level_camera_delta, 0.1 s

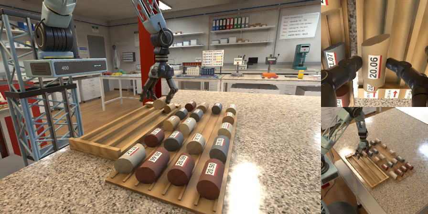R 0 194 848, -3 100 2, -90 -4 43, 39, tips 0 -33 175, 30 95 176, 0 29 177, -30 94 177. Base. Camera 301, -1 27 96, 100 3 0

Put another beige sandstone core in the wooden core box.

R501503500500500500485t500526490i500501499m500461483r500500500
